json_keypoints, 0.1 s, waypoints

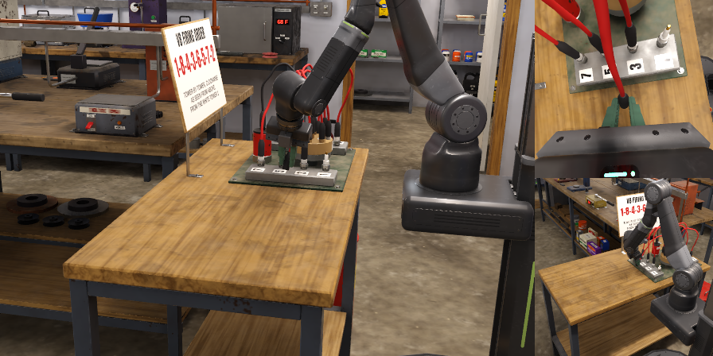R 478 -2 90, 10 -38 -92, -99 5 -13, 17. Base. Camera 190 1677 576, 19 -94 -30, -98 -20 2
{"arm": {"points": [465.7, 44.5, 200.1, 495.7, -2.6, 92.3, 459.6, -0.6, 87.6]}, "base": [0.0, 0.0, 0.000]}

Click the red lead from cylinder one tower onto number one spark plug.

{"arm": {"points": [414.0, 10.0, 215.2, 427.5, -62.7, 120.2, 407.2, -63.8, 120.3]}, "base": [-0.2, 0.1, 0.000]}
